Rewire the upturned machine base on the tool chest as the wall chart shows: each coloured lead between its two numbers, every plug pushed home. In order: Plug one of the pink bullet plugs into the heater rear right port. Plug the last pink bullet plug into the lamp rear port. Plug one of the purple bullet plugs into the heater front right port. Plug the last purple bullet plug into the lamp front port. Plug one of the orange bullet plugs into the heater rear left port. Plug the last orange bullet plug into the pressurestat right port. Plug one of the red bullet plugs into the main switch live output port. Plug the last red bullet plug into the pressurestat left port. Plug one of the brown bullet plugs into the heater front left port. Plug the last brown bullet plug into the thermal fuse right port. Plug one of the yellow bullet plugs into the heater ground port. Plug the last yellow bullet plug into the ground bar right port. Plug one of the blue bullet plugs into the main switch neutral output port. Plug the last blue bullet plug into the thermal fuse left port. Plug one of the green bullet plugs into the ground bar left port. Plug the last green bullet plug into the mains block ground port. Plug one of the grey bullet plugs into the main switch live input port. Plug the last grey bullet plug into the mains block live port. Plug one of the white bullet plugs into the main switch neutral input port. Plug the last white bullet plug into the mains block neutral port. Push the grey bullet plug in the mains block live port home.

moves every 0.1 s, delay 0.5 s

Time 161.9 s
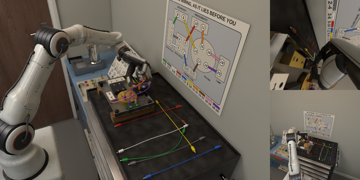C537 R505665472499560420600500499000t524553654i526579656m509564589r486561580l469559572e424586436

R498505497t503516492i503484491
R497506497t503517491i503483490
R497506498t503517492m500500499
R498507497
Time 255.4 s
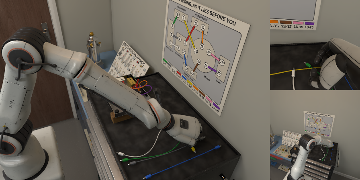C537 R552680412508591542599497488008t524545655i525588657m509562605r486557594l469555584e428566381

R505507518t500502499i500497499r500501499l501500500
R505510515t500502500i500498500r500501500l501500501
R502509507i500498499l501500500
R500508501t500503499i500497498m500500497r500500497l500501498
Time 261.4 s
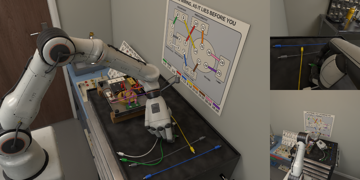C537 R541685410542591491487496401000t524554654i526580657m509564589r486561580l469559573e438576406

hold
Rm500500502l501500501
R499499498
hold
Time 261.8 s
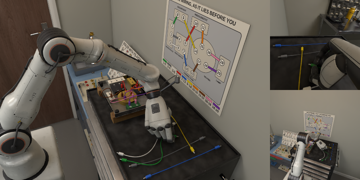C537 R542685410541591491487496401000t524553654i526581657m509562593r486560583l469558575e438576406

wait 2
Ri500499499
Rt500499500i500501500
hold
Rt500498500i500502500
Rt500497500i500502500
Rt500496500i499503500
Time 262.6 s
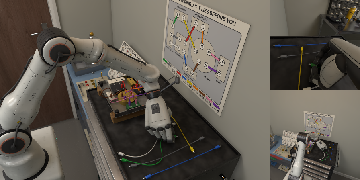C537 R541685410541591491487496401000t524553654i526581657m509562595r486560584l470558576e438576406

Rm500500503r500498504l500498503
Rm500501505r500497505l501497504
Rm500502505r500497505l501498504
Ri500499499m500500503r500499504l501499503
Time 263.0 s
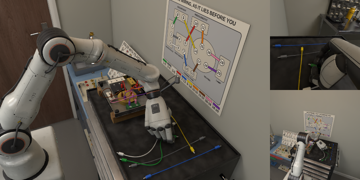C537 R541685410541591491487496401000t524552654i526582657m509562595r486560584l470558576e438576406

R500496499t501497500i500502499m499500503r500500503l500500503
R499491499m499500503r500500503
R499482499t500498500m500500503r500501502l500500502
R499475499r500501502l500501502
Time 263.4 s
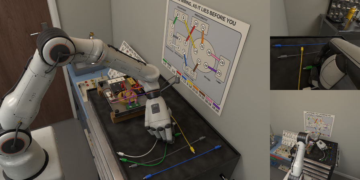C537 R541685410541591491487496401004t524549654i525585657m509562597r486558586l469557578e438576406

R502468498500505500500m500499502
R505463496501512499500
R512472491503521499500
R519490485504529499500m500500501
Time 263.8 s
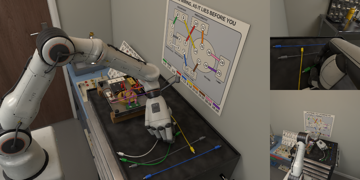C537 R542684410541591491487496401007t525546654i525587656m509563602r486556592l470555583e437575405

R524506482504533498500
R523515482504532497500
R521519483503529497500
R514525488502520497500
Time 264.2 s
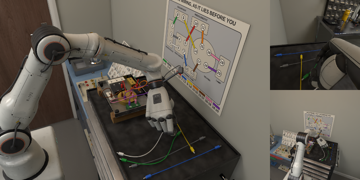C537 R542670409541590489479498402008t524546654i525588656m509562605r486557594l469556585e435574404

R508527492501512498500
R503518496
hold
hold
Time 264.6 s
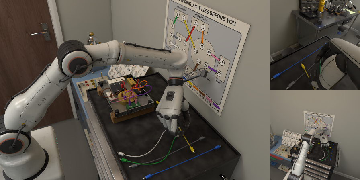C537 R551670402535591477437504422008t524546654i525588656m509562605r486557594l470556585e453589406

hold
R505504492
R510509485
R508511486
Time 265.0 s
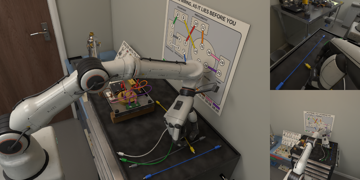C537 R556680398531590471422507437008t524546654i525588656m509562605r486557594l470556585e463602406

R504510494500499499500
R500508498
R499506499
hold
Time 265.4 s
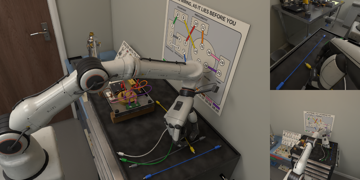C537 R556680398532590471423507437008t524546654i525588656m509562605r486557594l470556585e463602406

R499501500
Rt500503500i500498501
Rt500505500i500496501
hold
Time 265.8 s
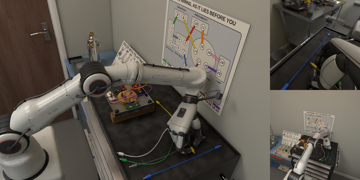C537 R559685394532590471423507437008t524546654i525588656m509562605r486557594l470556585e465605404

Rt500503500i500495500
Rt500502500i500495500
Rt500502500
Rt500499500i500501500
Rt500501499i500499499m500500499r500500499l501500499
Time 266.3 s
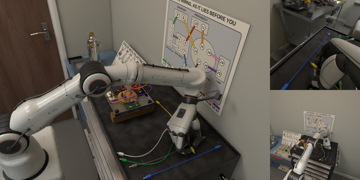C537 R559685394533590471423507436005t524548654i525586656m509562605r486557594l470556585e465605404

Rt501503498i501497498m500499495r500500496l501500496
Rt501504498i501495498
Rm500500495r500500496l501501496
R499496499t500503499i500497499m500500495r500500496l501501496
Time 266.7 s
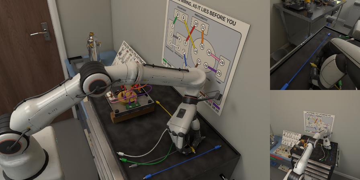C537 R559685394533590471423507436000t524551655i526581656m509562605r486557594l470556585e465605404

R499492499t500502500i500499500r499500496
R499488499t500501500m500500496r499501496l500500497
R499488500i500499500m500501497l500501497
R499486500t501502500r500502498l500501498
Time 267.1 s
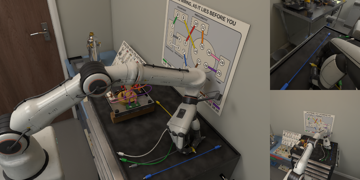C537 R559686394532590471423507436000t525552654i526580655m509561601r486557591l470556582e465605404

R499485500
R500489499i500498500
R499496499m500500501l500500501
Rt500502499
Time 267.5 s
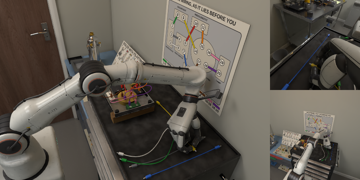C537 R559683394533590472423508436000t524552654i526580656m509562596r486557586l470557578e465604404

Ri500497499
R498497501500499500500
R495487510501495501500
R491475520501488502500m500500501r500500501l501499501
